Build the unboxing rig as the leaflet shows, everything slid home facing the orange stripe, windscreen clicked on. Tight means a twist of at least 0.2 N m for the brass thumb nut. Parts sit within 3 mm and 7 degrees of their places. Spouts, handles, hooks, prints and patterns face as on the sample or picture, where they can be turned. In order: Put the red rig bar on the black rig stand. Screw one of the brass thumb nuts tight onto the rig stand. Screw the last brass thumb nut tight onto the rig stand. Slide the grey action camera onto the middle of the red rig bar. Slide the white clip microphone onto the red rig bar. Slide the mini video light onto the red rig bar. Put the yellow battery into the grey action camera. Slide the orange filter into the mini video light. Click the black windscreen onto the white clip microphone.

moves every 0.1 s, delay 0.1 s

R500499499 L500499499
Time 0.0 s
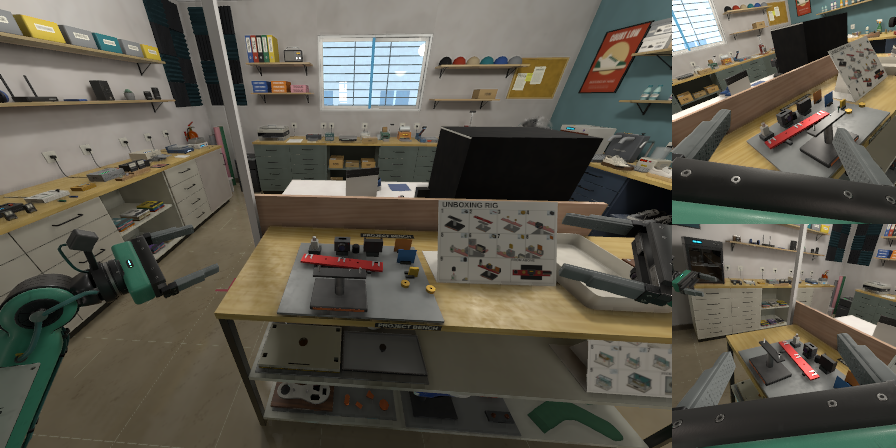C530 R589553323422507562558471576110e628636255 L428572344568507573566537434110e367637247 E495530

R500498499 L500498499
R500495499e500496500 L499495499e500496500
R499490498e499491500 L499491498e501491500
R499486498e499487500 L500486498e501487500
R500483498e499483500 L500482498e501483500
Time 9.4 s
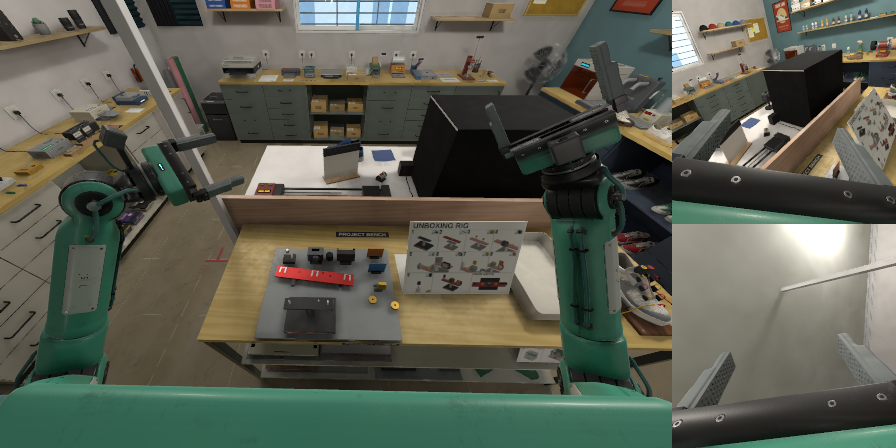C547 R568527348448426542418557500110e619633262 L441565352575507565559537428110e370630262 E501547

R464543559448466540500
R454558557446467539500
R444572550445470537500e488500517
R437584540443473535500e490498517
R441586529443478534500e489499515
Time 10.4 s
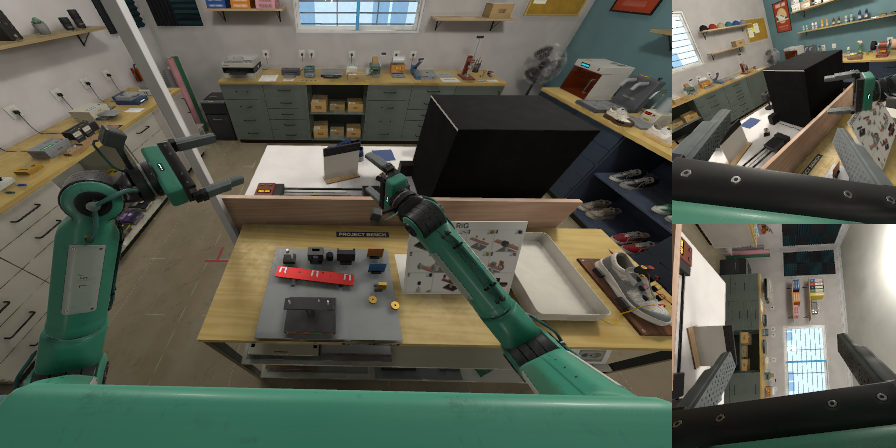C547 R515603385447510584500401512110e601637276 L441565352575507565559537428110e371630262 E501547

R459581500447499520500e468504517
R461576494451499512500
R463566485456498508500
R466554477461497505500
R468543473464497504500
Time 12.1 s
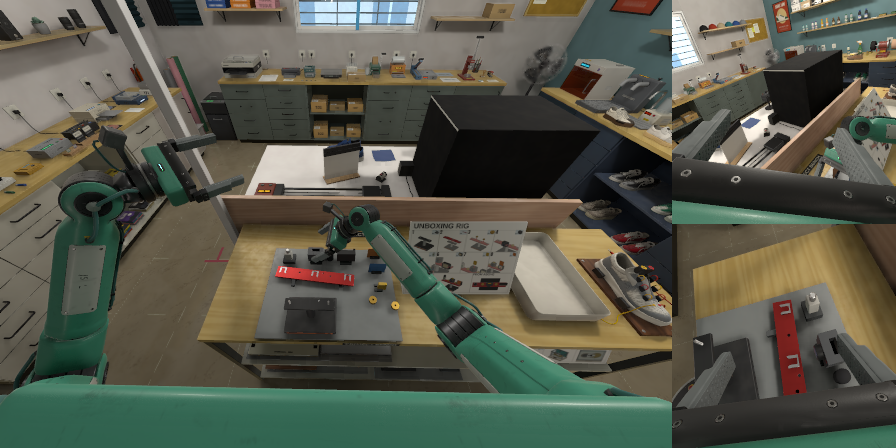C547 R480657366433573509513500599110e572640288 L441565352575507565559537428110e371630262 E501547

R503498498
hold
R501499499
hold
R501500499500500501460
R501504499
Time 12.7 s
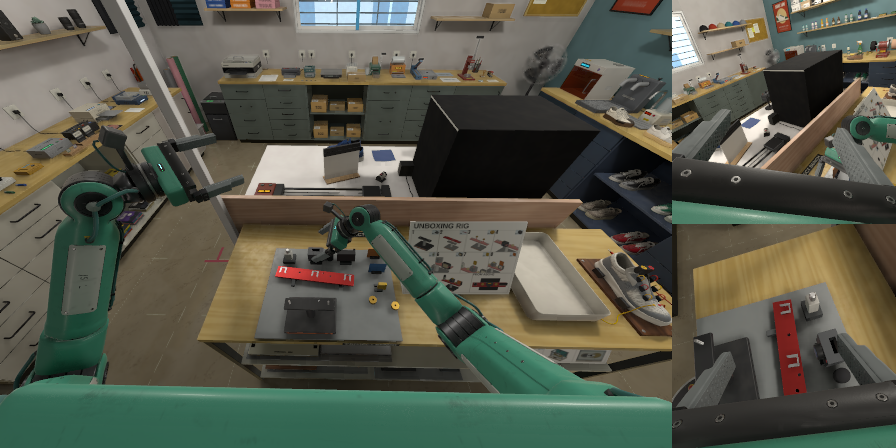C547 R480657366432573509513500599102e572640287 L441565352575507565559537428110e371630261 E501547

R501511499
R501521498
R501530498e499504495
R501537499500501500500e498505494
R501541500e495506493
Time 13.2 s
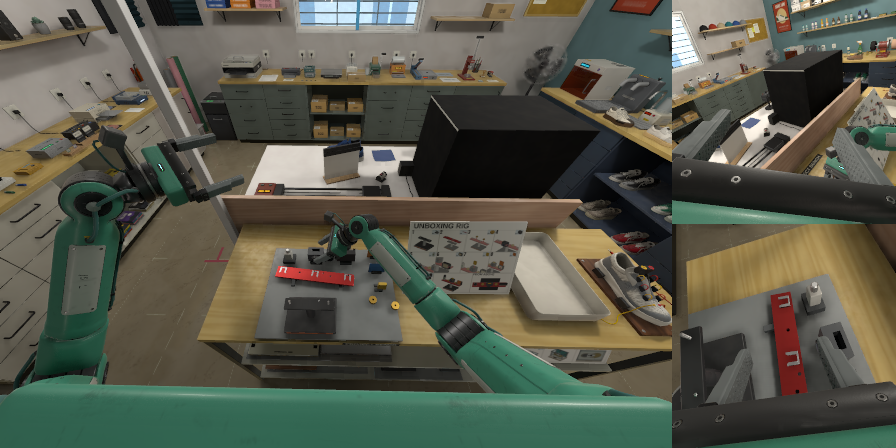C547 R480671366432573509514500599070e571642284 L441565352575507565559537428110e371630262 E501547

R501544499e492505493
R501542498
R501537499
R501531499
R501522499
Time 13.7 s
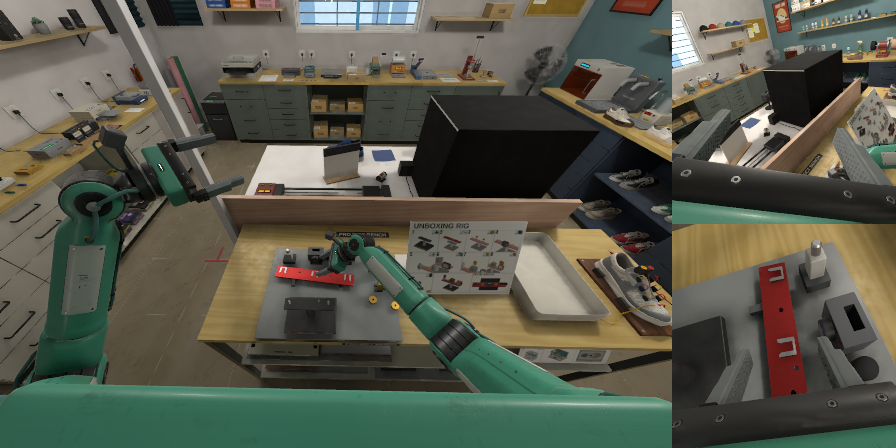C547 R480693366432573509514500599070e567645281 L441565352575507565559537428110e371630262 E501547

R501512499
R501504499
hold
hold
R501499499
R499502497
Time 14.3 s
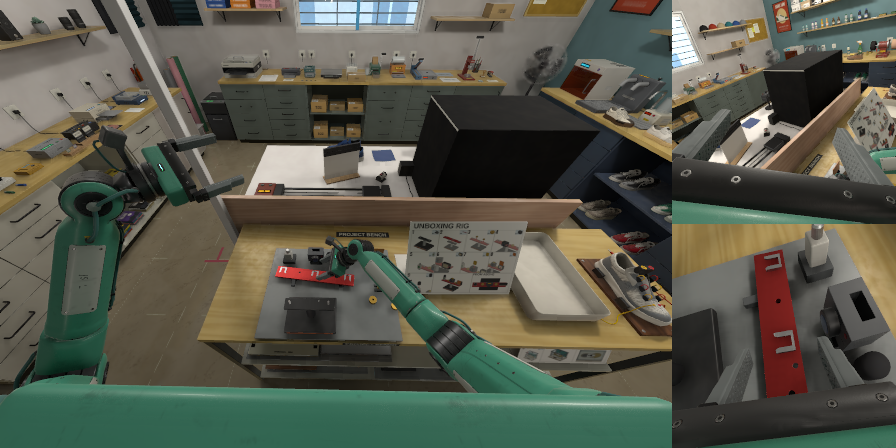C547 R480697365432573509514500599070e566645281 L441565352575507565559537428110e371630262 E501547

R496505496
R492510496
R489514498500499500500
R489514499
R492511500
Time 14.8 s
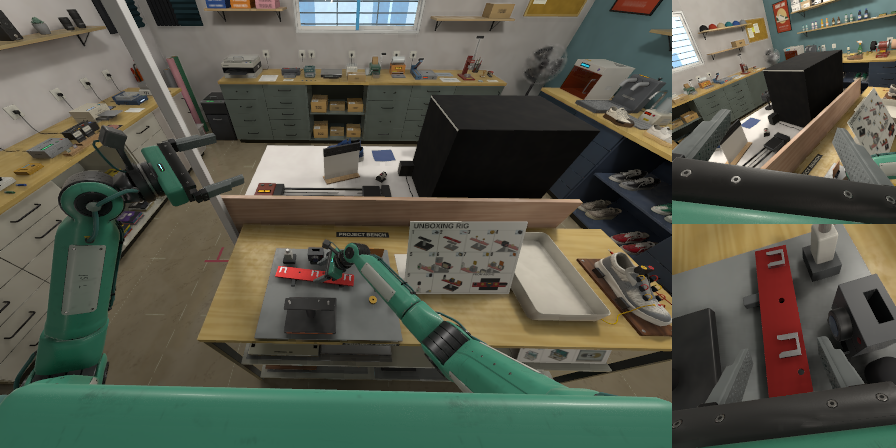C547 R476702364432573508513500599070e561645281 L441565352575507565559537428110e371630262 E501547

R494508500
R496505500
R499502499
hold
R501499499501500500460
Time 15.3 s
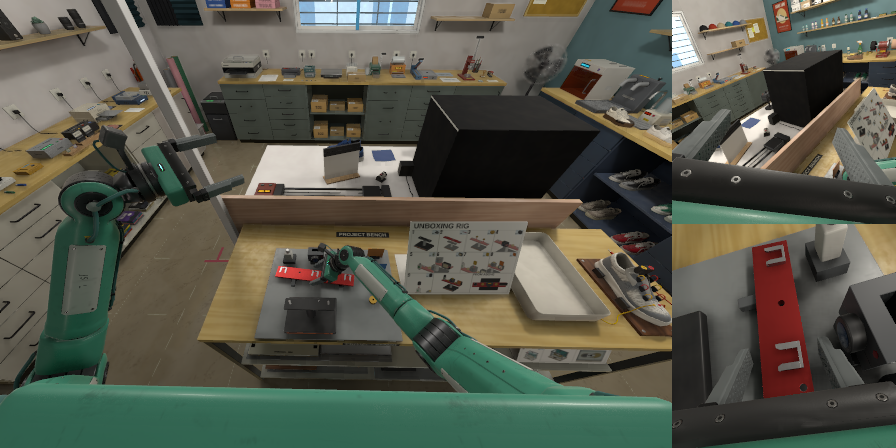C547 R473706365432573508513500599070e558644282 L441565352575507565559537428110e371630262 E501547

R501499499501500500460
R501499499500500500460
R501499499500500500460
R501498499500500500490
R501492498500500500490
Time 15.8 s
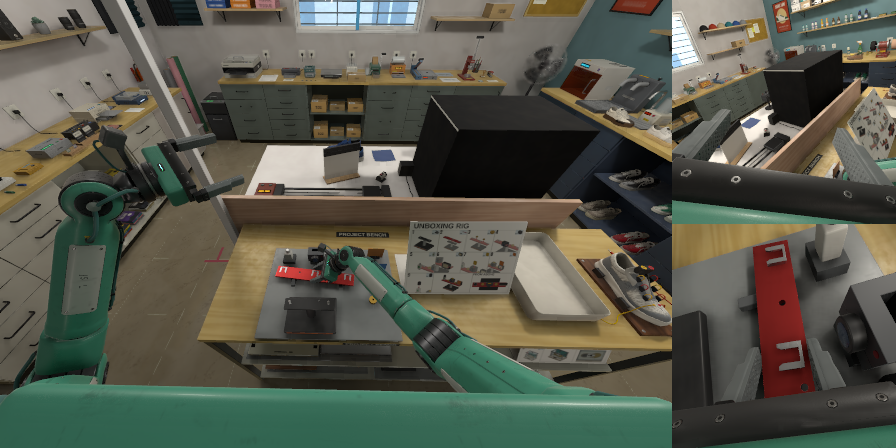C547 R473706365432573509513500599049e558644282 L441565352575507565559537428110e371630262 E501547

R500485497500500500490
R500475490500499501500
R501466481500497501500e518504494
R501459474500495500500e521503493
R500455470500495500500e518503493
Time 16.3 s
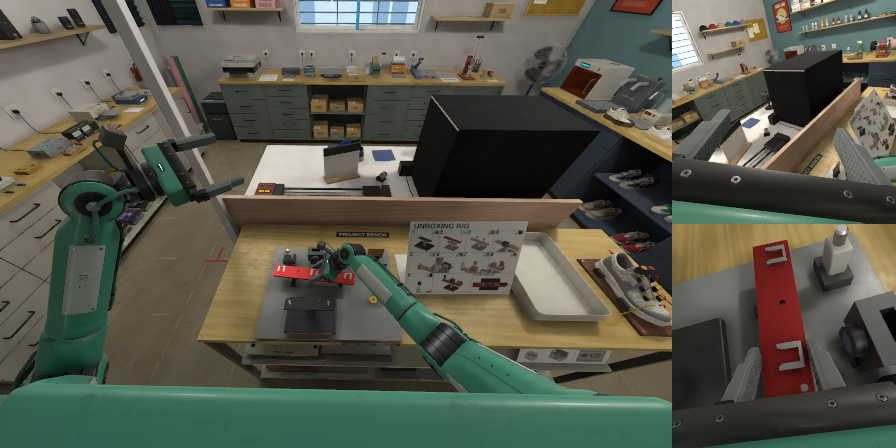C548 R473694359432573507510500599049e566646278 L441565352575507565559537428110e371630261 E501547

R499456471500495501500e515502494
R499461474500495501500
R500471481500496501500
R500482488
R501491494
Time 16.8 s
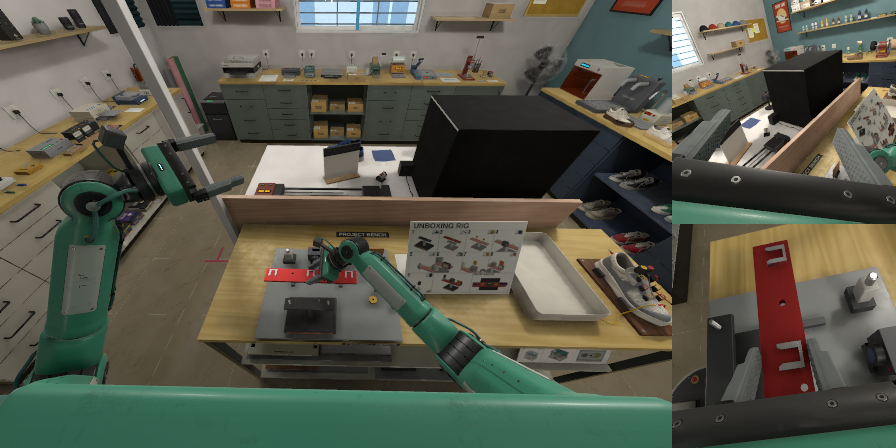C547 R473675347432573502503500600049e572647275 L441565352575507565559537428110e371630262 E501547

R501496498500499500500
hold
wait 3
R501498498
hold
hold
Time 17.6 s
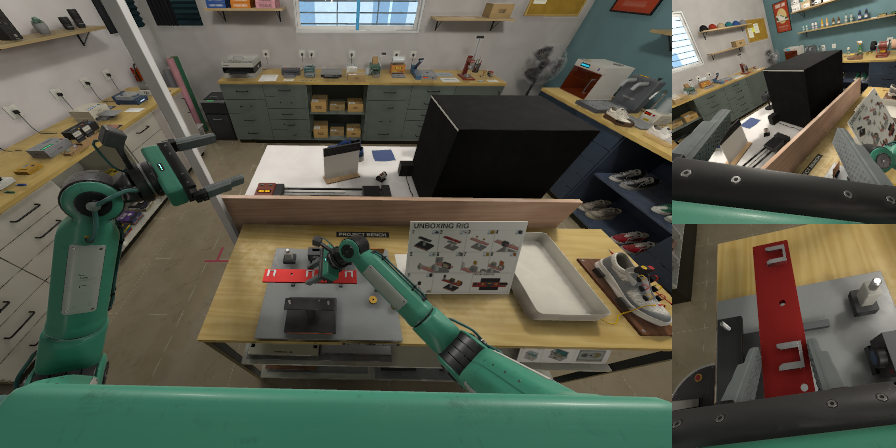C547 R473674346432573501502500600049e572647275 L441565352575507565559537428110e371630262 E501547

hold
R501498496
R501498492
R501499485500500501500
R501499480
R501499474
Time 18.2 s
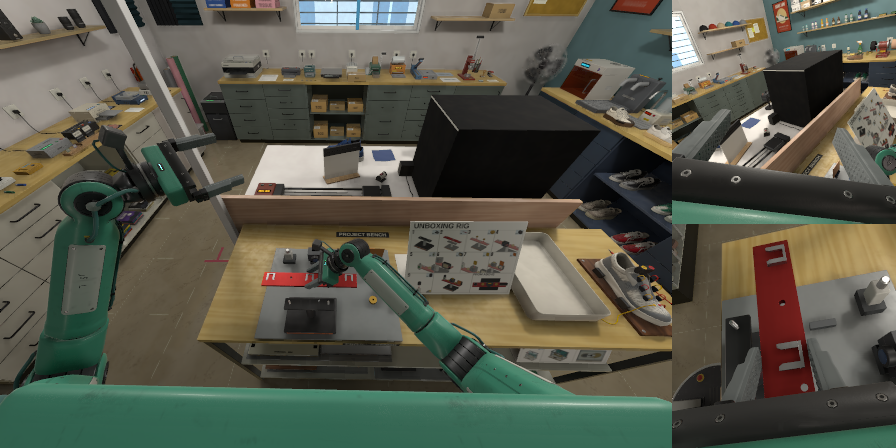C547 R473675340432573501502500600049e573649271 L441565352575507565559537428110e371630262 E501547

R501499472
R501499474
R501500478
R501502482
R501502485
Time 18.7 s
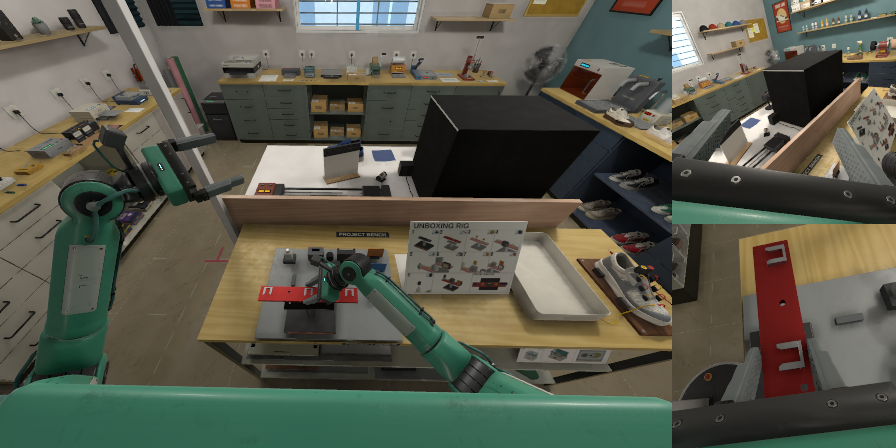C547 R472675328431573501502500600049e576652263 L441565352575507565559537428110e371630262 E501547

R501501488
R501500491
R501500495
R501500498
R501500499e502499503
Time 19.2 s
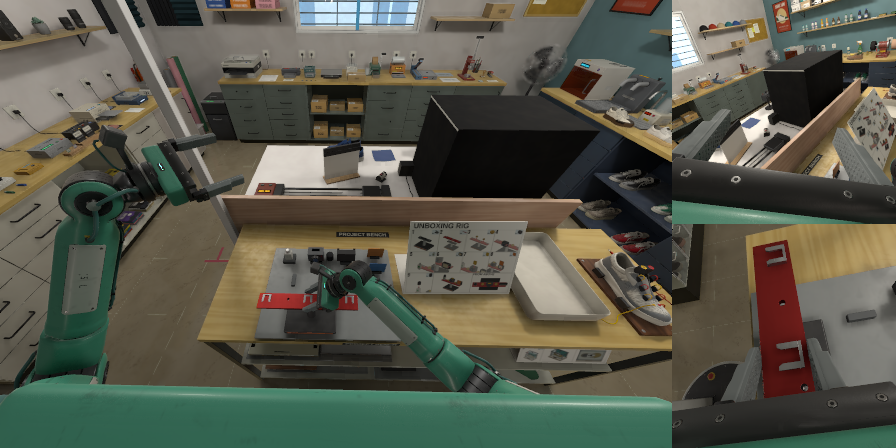C547 R472677325431573501502500600049e577653260 L441565352575507565559537428110e371630262 E501547

R501500499
R502501499
R502502499
R501502499
R501501499
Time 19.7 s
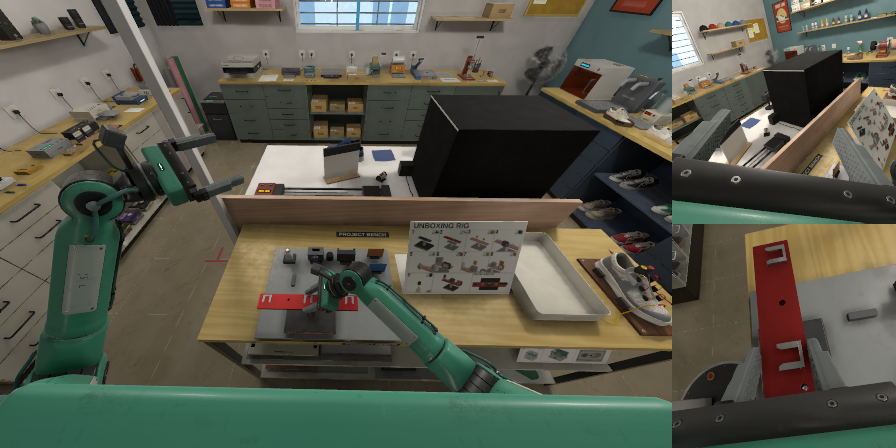C547 R472678325431573501502500600049e577653260 L441565352575507565559537428110e371630262 E501547

R501500498
hold
hold
R501501499
R501504499
R501505499
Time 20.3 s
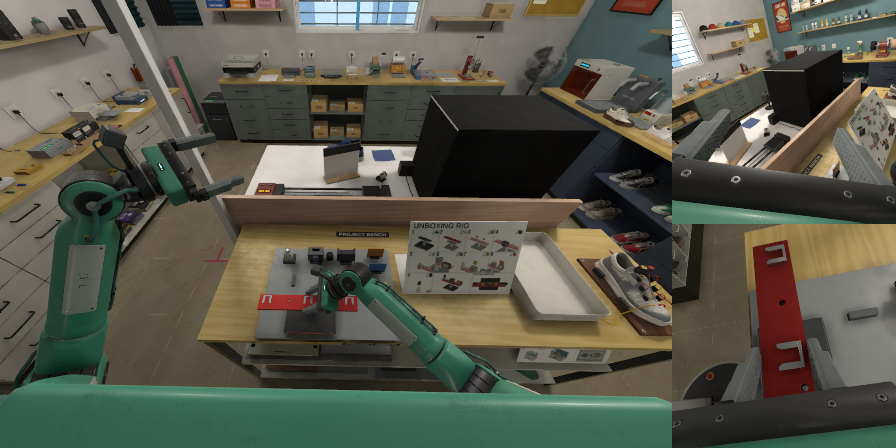C547 R472680325431573501502500600049e577653260 L441565352575507565559537428110e371630262 E501547

R501505499
R501505499
R501504499
hold
R501499498
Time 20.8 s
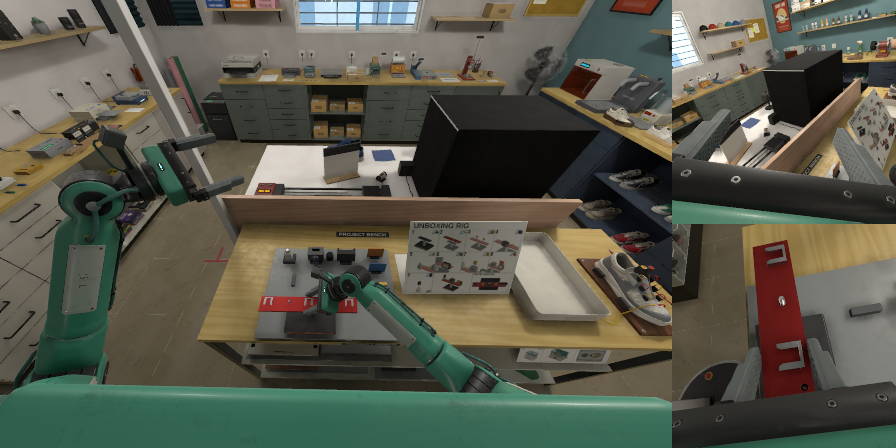C547 R472683325432573501502500600049e577653259 L441565352575507565559537428110e371630262 E501547

hold
hold
L500503496499500500460
R501499499500500501510 L499509493497500499460
L497518489494499498460
L495527486491498497460
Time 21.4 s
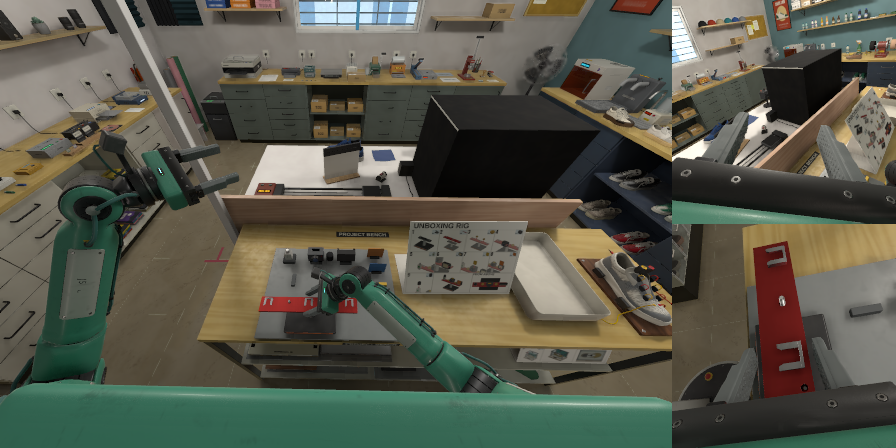C547 R472683325431572501502500600059e577653259 L440570350575509565560532426055e371632257 E501547

R504496499 L493536482488498496460
R508491499 L492543479486498496479
R513484499 L491546477486498496500
R515478498 L492547477486498496500
R513471498 L495548478487498498500e511508457
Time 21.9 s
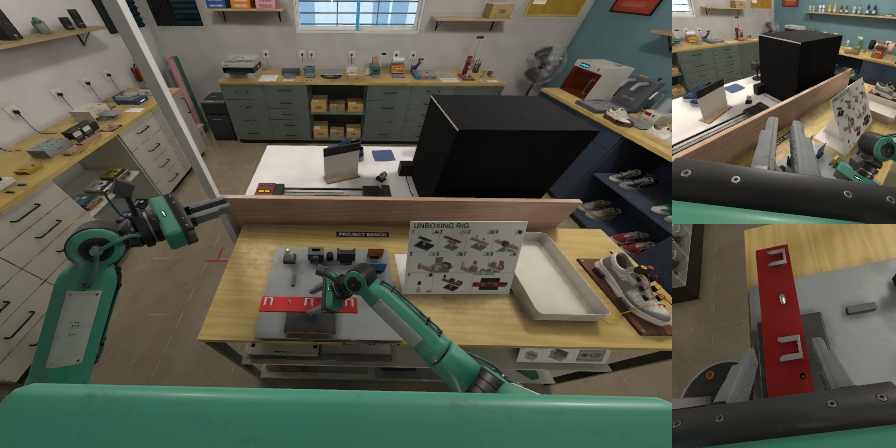C547 R477677325431572501502500600059e581653259 L435593339574520565565508424014e373637233 E501547

R508467499 L498550479490499501500
R504465500 L502550480493499503500
R501467499 L504550481494499504500
R500474499 L506550480494499505500
R501484499e501497510 L506550480495499506500
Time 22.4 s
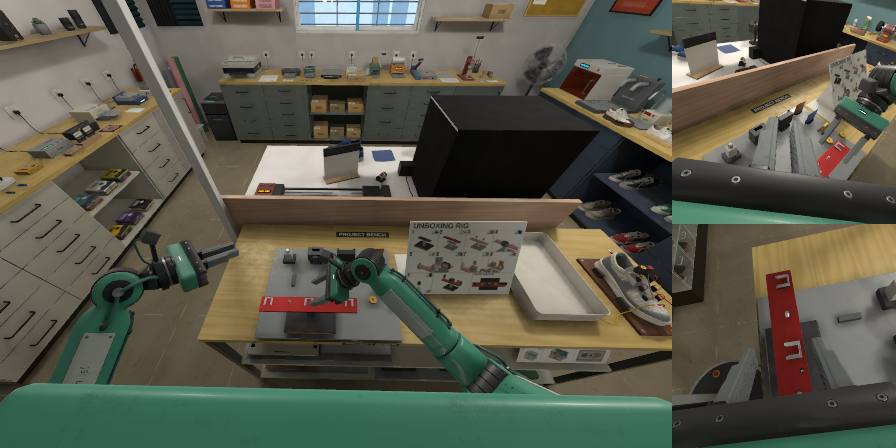C547 R479660325431572502502500600059e582651264 L435622329571532563566500425014e380640211 E501547

R501492499500500500500e502498506 L507550481496499506500
L508550481495499505500
L510549482495499505500
L513549483495499505500
L516548485495499505500
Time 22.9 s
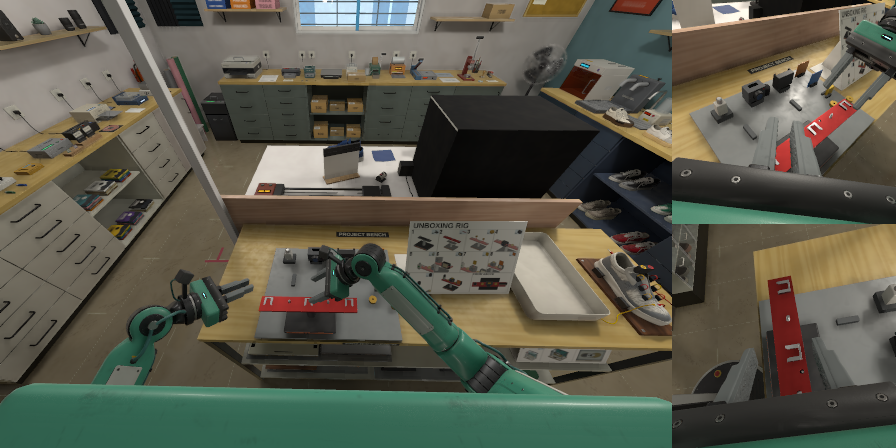C547 R479658325431572501502500600059e582650265 L440649319566544561568500427014e388640196 E501547

L519548486496499505500e523506487
L519548487496499505500e525507489
L518548488496499505500
L516549490496499504500
L513549492497499503500
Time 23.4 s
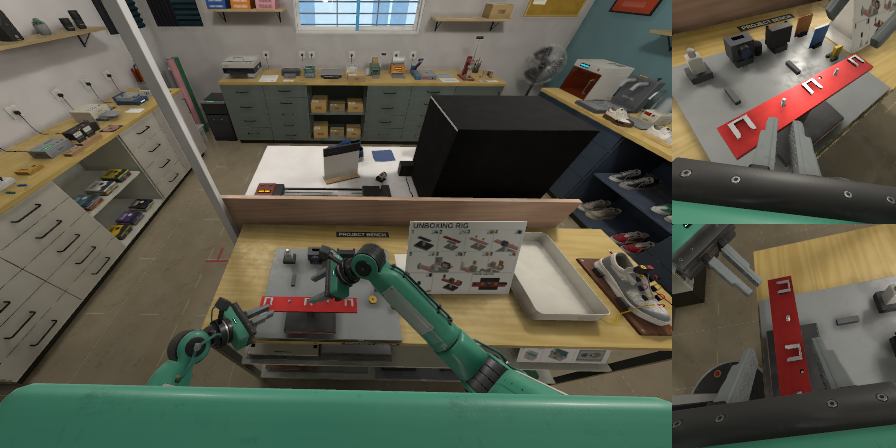C547 R479658325431572501502500600059e582650266 L449677313560554558570500428014e400643190 E501547

L509546493498500502500
L507542494498500502500
L505530496
L503517498
L501507498
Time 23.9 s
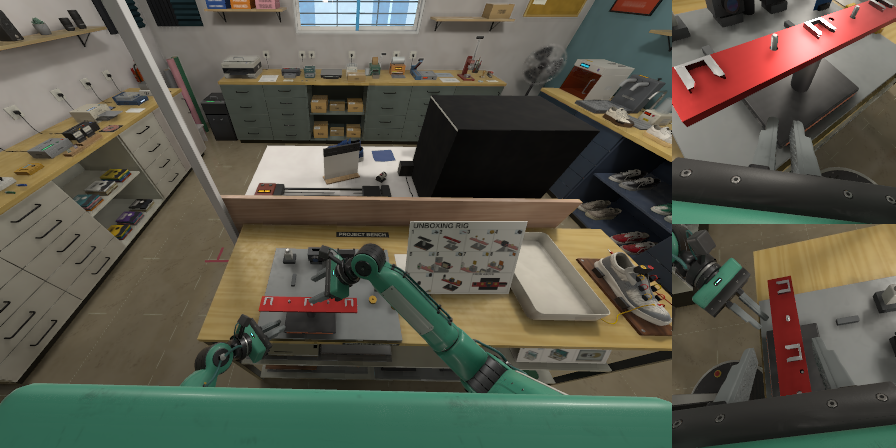C547 R479658325431572501502500600059e582650265 L453697311559557557570500428014e403645191 E501547

L500502499
hold
hold
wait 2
L501498499
hold
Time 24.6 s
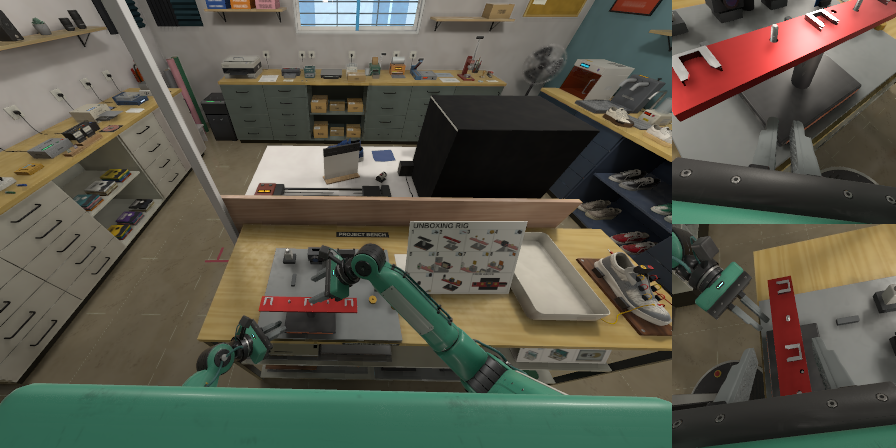C547 R479658325431572501502500600059e582650265 L453697311559557557570500428014e403645191 E501547

hold
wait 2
R501499502502500500500
R502499507506500500500
R503500513510500500500
R504500519514499500500
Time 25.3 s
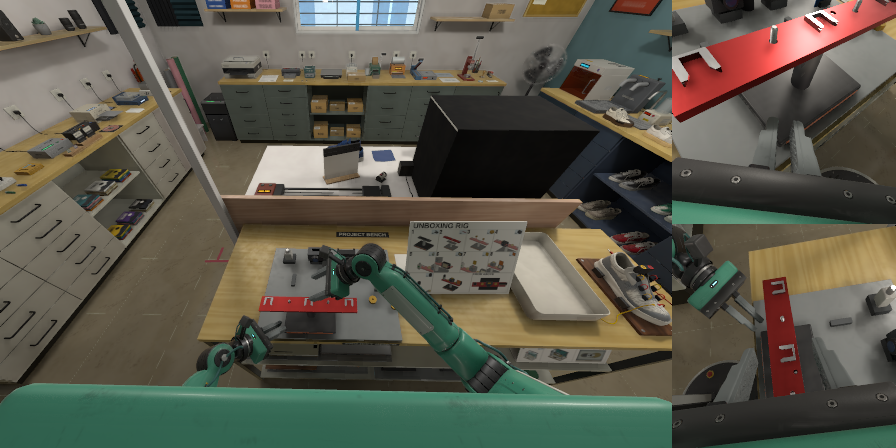C547 R479658329431572507502491600059e583650266 L453697311559557557570500428014e404645191 E501547

R505498525519499499500e509495506
R507496531523499498500e512494507
R509493535527498498500e513494506
R511490538531496497500e514493506
R513485539536495494500e515492506
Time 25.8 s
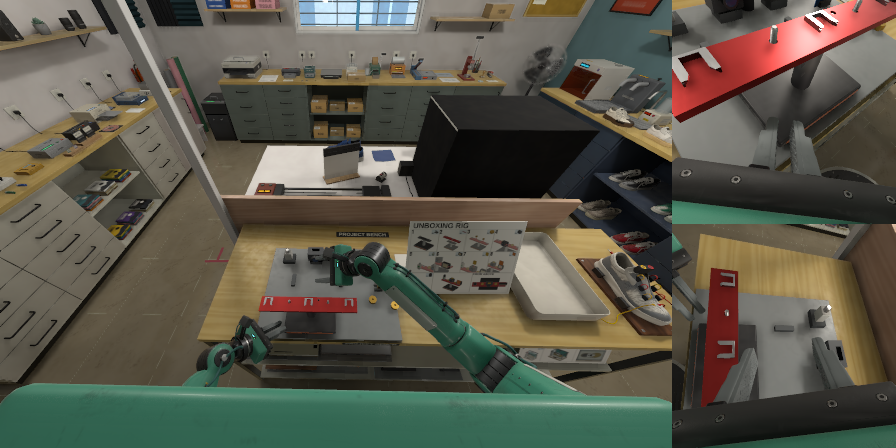C547 R483655347433564537496448585059e589646269 L453697311559557557570500428014e403645191 E501547

R513480540540494492500e516491507
R513473539543492490500e517490508
R512466534547491487500e517488509
R507459528551489484500
R500452519555486481500
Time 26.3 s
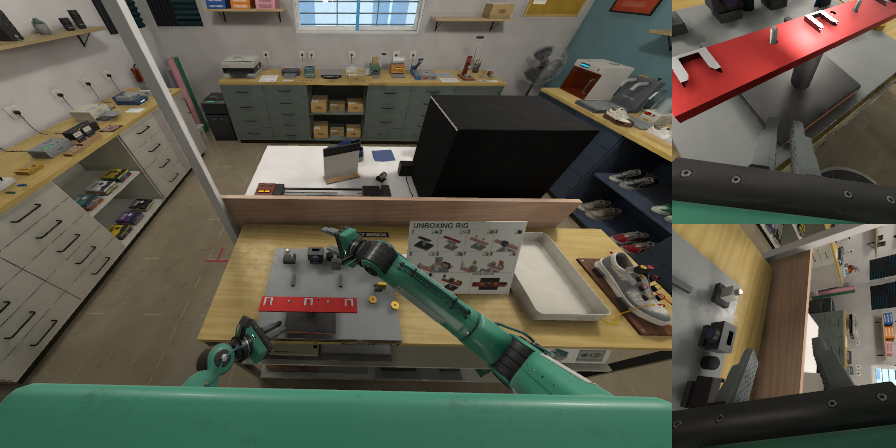C547 R489639367435532569469406514059e598640274 L453697311559557557570500428014e403645191 E501547

R492446507560483478500
R482445491563481476500
R473449476565479475500
R467458461565477475500 L500499498
R466472450564476475500
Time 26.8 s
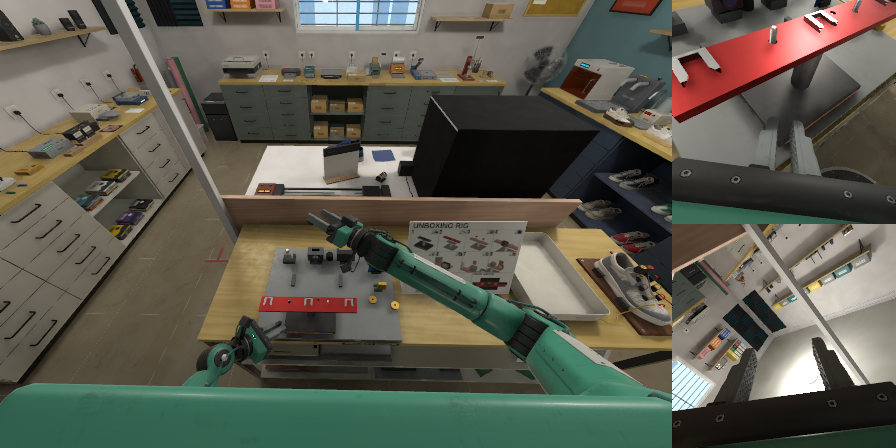C547 R478612359414489550453478414059e606628286 L453697311559557557570500428014e403645191 E501547

R470488443564474475500e507469529 L500499499
R477506440563473475500
R487523442560471476500
R500535447557469476500
R513545457553468476500
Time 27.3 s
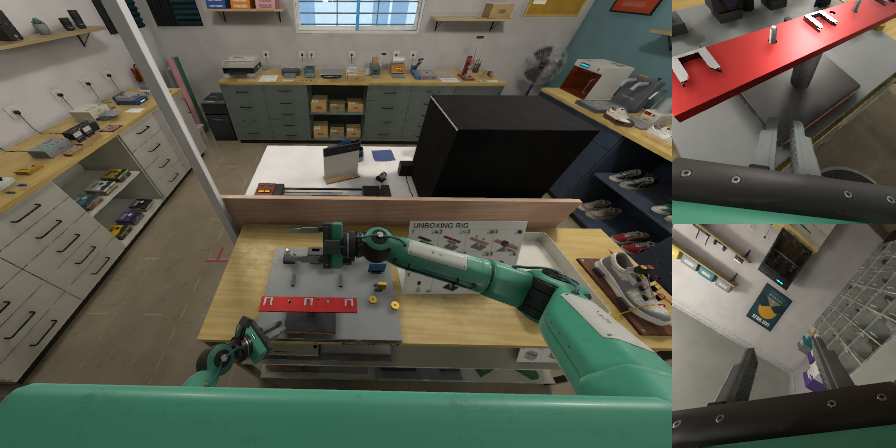C547 R468619329401510491514585448059e610610300 L453697311559557557570500428014e403645191 E501547

R526552468550467476500e505466518
R536554480546467476500e504469515
R545552491542467476500
R552547502537468476500
R556540511532471476500
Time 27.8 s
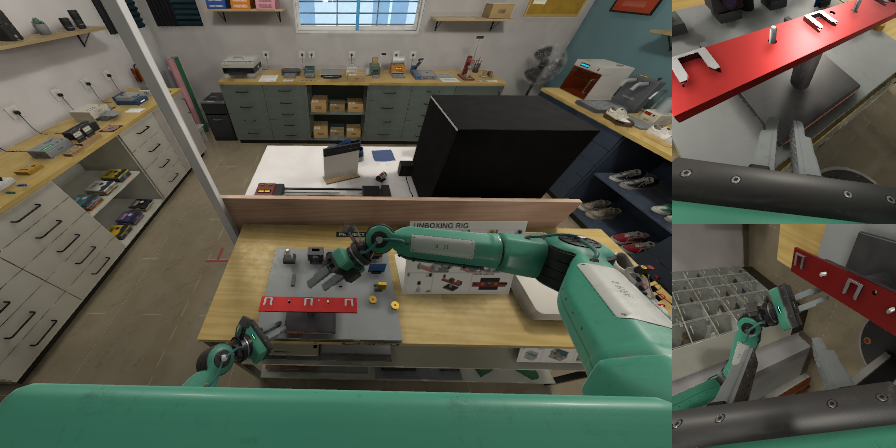C547 R489647321434569471554570547059e613592308 L453697311559557557570500428014e403645191 E501547

R558532517528473476500
R556523521524475477500
R552515523520478479500
R546509522516482481500
R540505520513485483500e500487503
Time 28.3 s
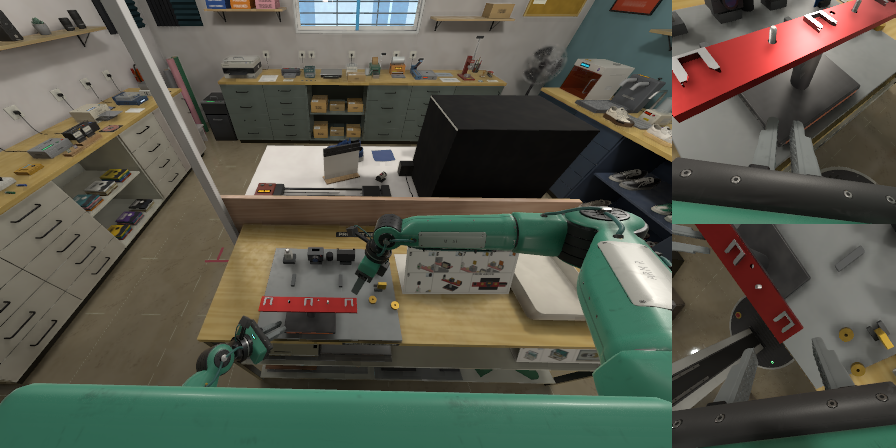C547 R519660333480597488540519589059e615578311 L453697311559557557570500428014e403645190 E501547

R533501517510488485500
R525499513507491489500
R517498509505494492500
R510499504503497495500
R503499501
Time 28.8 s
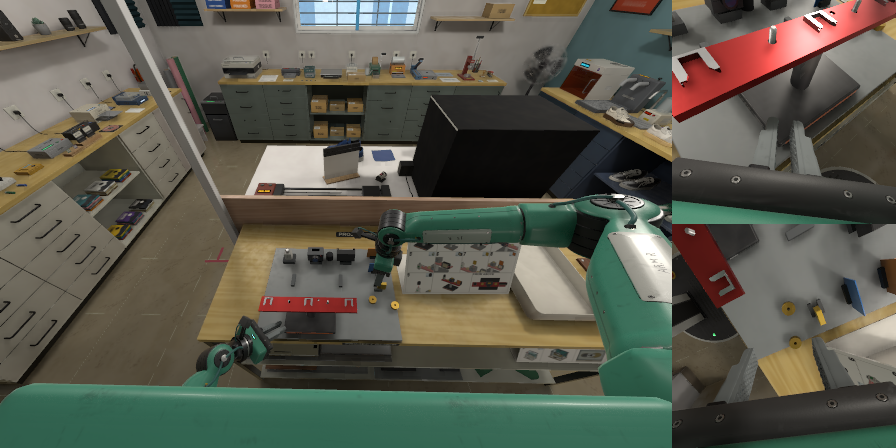C547 R532660340500600499528501596059e615574312 L453697311559557557570500428014e403645190 E501547

hold
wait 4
R499499498
hold
hold
hold
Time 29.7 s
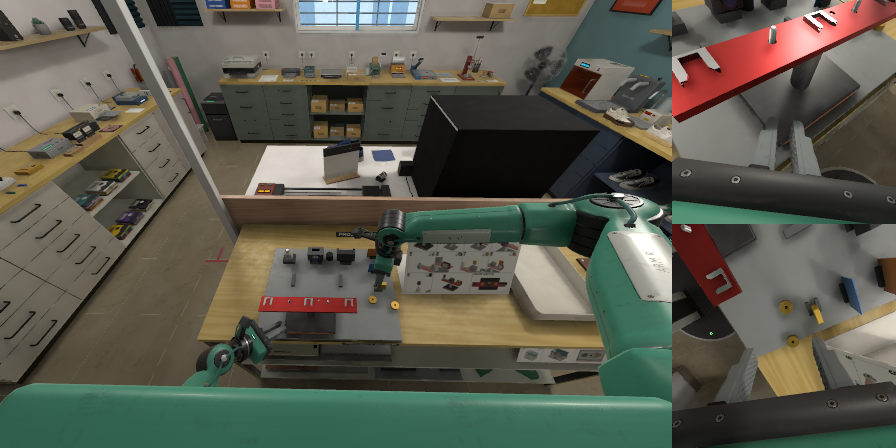C547 R532660340500600500528500596059e615574312 L453697311559557557570500428014e403645190 E501547

R500504499501500500491
R500511500
R500521499
R500530499
R500539499
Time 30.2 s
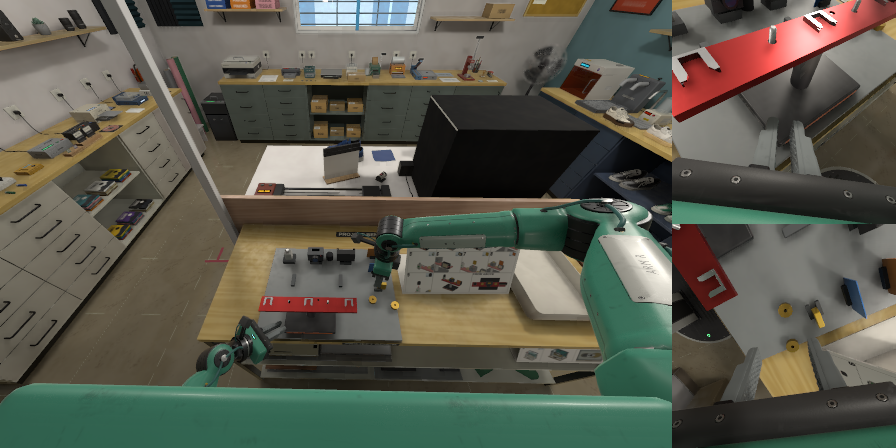C547 R531669340500600500528500596050e613579312 L453697311559557557570500428014e403645190 E501547

R500544499
R500545499
R501544499
R500540498e488519500
R500534499e488517500
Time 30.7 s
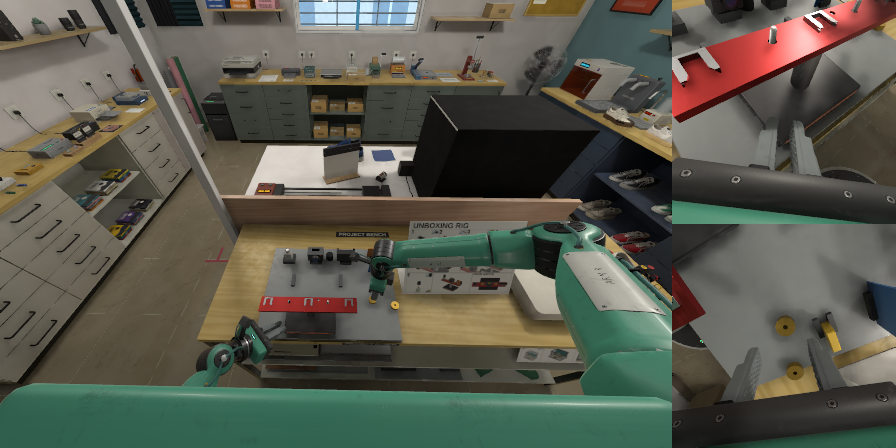C547 R532694340500600500528500596050e607592311 L453697311559557557570500428014e403645190 E501547

R500523500
R500514498
R500505499
hold
hold
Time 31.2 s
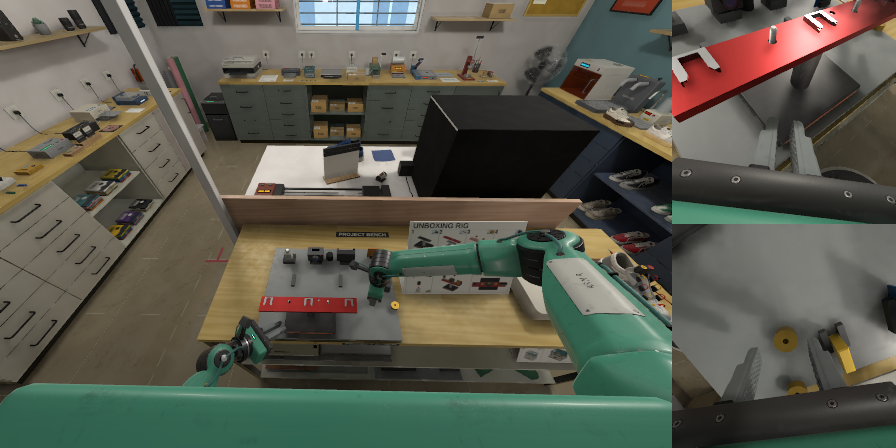C547 R531701340500600500528500596050e605596311 L453697311559557557570500428014e403645190 E501547

R500499499
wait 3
R501499500
hold
R500499499
hold
R500502499
R500507499
R500511499
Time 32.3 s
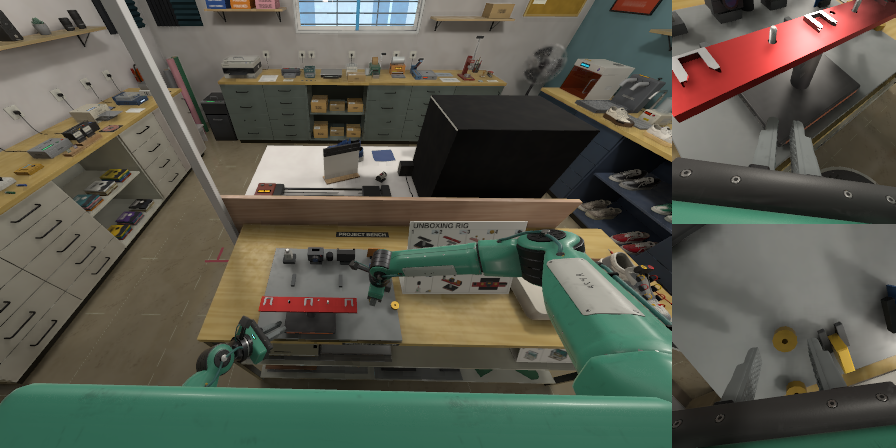C547 R532702340500600500528500596050e605597311 L453697311559557557570500428014e403645190 E501547

R499514500
R500514500
R500511499
R500507499
hold
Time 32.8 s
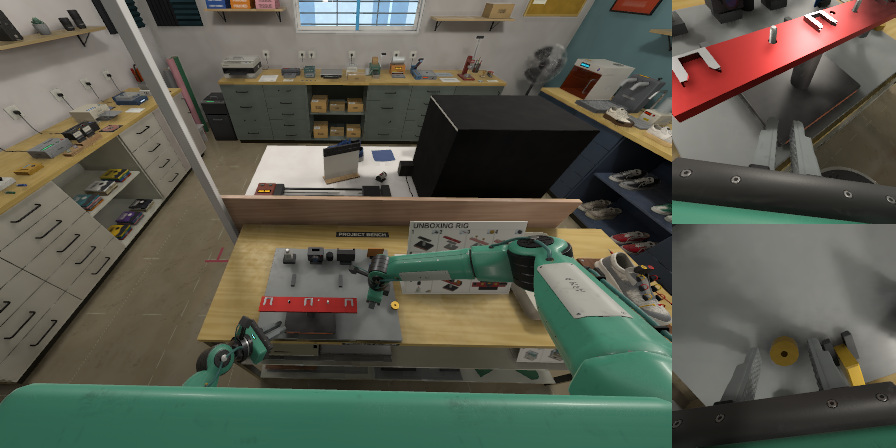C547 R531709340500600500528500596050e602601310 L453697311559557557570500428014e403645190 E501547

hold
R500499499500500500460
R500499499500500500460
R500499499500500500460
hold
